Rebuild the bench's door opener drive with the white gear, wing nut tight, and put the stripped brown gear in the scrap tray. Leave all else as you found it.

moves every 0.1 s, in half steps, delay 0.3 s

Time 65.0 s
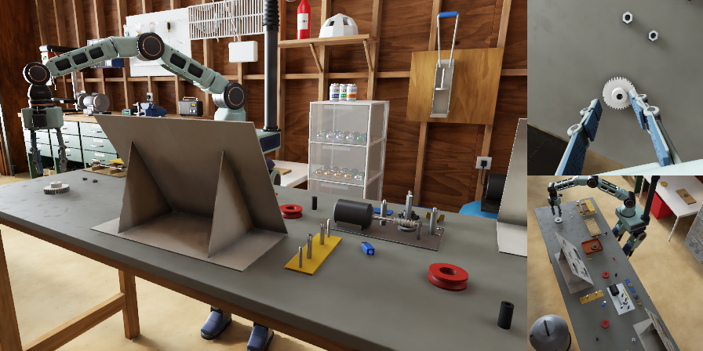C514 R331561528501600500596499527052e399466577

hold
hold
R506506499500534500500
R510514497500566500500
R513516493500568498500
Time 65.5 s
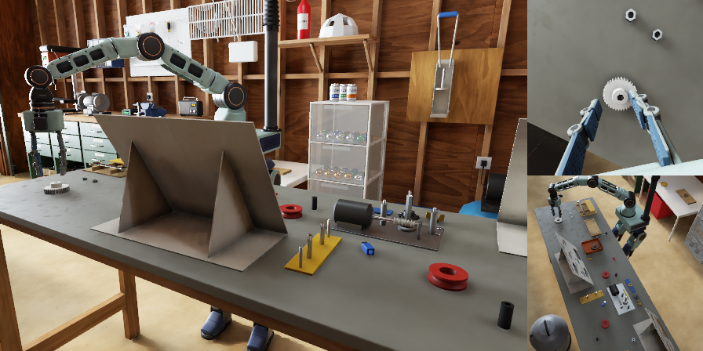C514 R331561528500600500596500528052e400465577

R511516495500558498500
R506524499500534500500
R502532500500512500500
R500528500
R498516500500500500460
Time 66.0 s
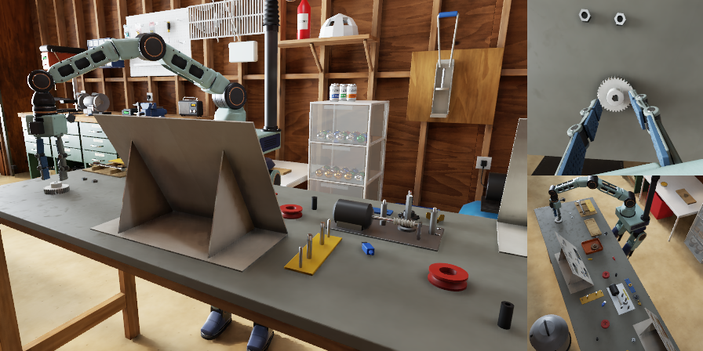C514 R334566527500600500597500477052e402466574

R500506500500498502460
R500502500500498500460
R500500500500500500462
hold
hold
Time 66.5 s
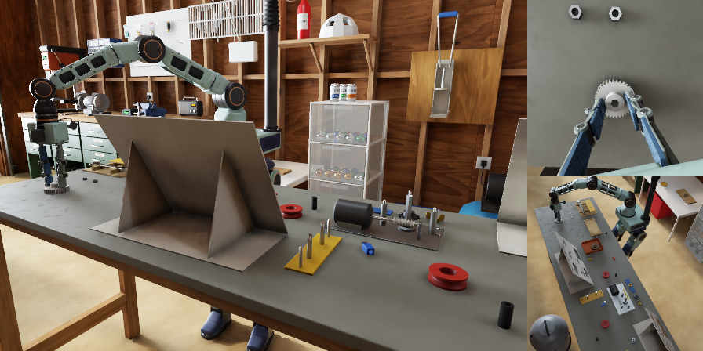C514 R334570527500600500597500476031e401468573

hold
hold
R500482500500496500500
R502460500500494500500
R506436503500490500500
R511424505500488500500
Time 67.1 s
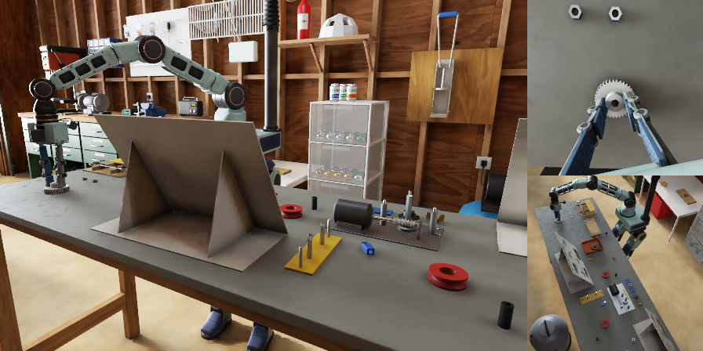C514 R334570527500600500597500476031e402467573

R532418516500484500500
R555424526500482500500
R577442535502482498500
R588466538502484498500
R594478541502482498500
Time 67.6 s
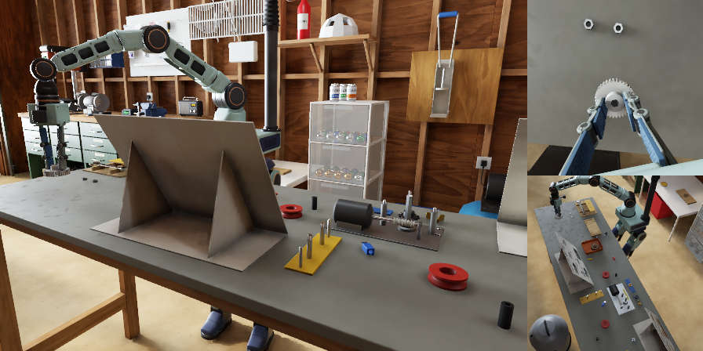C514 R339552530499600499599501488031e409451579

R592480542502484498500
R580484537500486498500
R561490527500488498500
R535494514
hold
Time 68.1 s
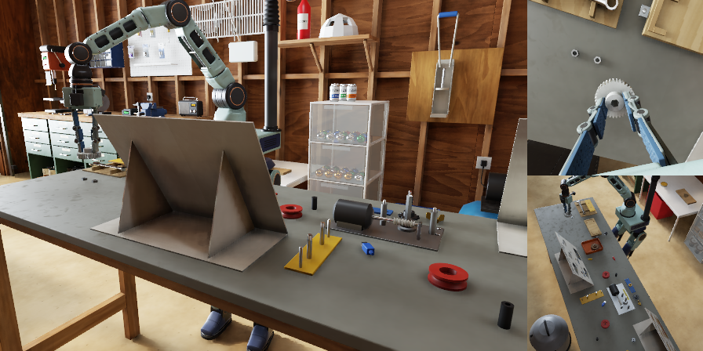C514 R362543540499600500600501503031e426433590

R500500500
hold
hold
B500502500
B500505500
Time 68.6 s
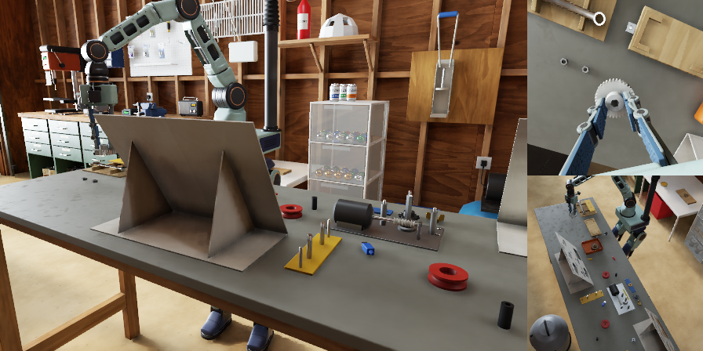C514 R368542543500600500600500507031e429431592

B501510500
B501514500
B501518500
B501521500
B502524500
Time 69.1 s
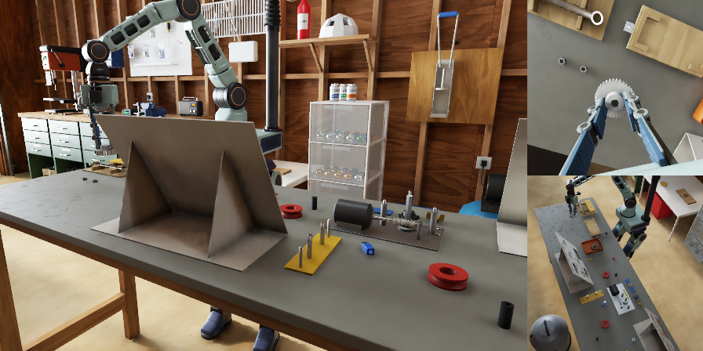C514 R371542542500600500600500507031e432431590

B502528500
B502531500
B502533500
B502534500
B502535500
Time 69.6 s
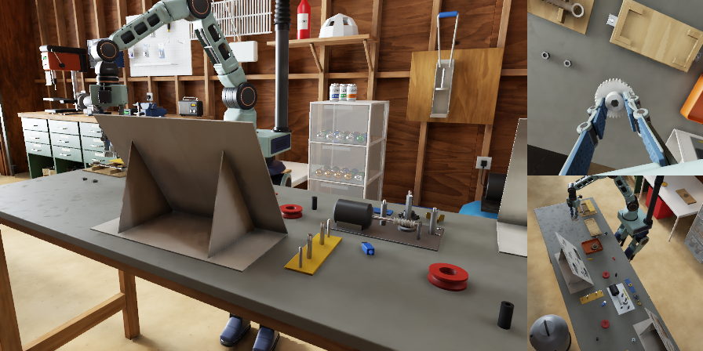C514 R382542535500600500600500507031e444431583

B503537500
B503538500
B503539500
B502539500
B502537500
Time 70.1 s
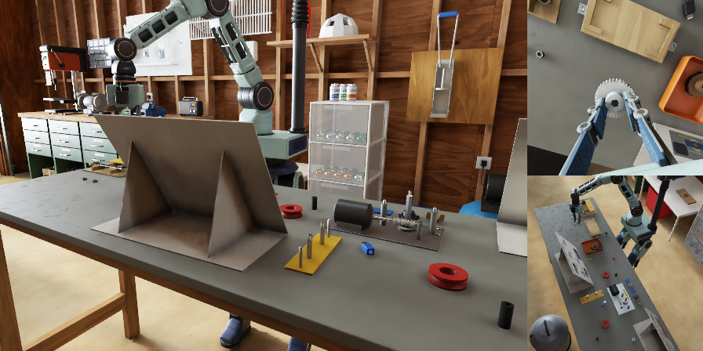C514 R399542526500600500600500507031e461431573

B502536500
B502535500
B502533500
B502531500
B502528500
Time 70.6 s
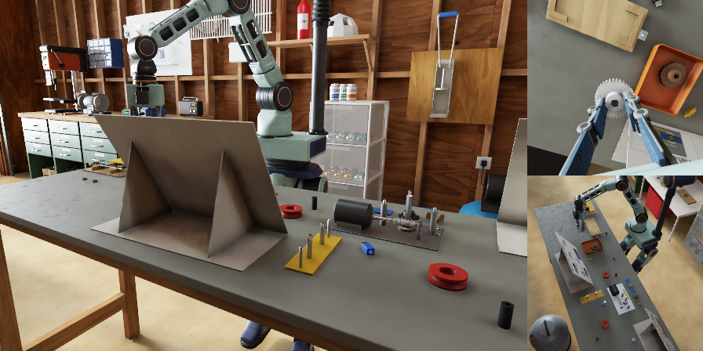C514 R417542515500600500600500507031e479431564

B502525500
B502522500
B501518500
B501514500
B501510500
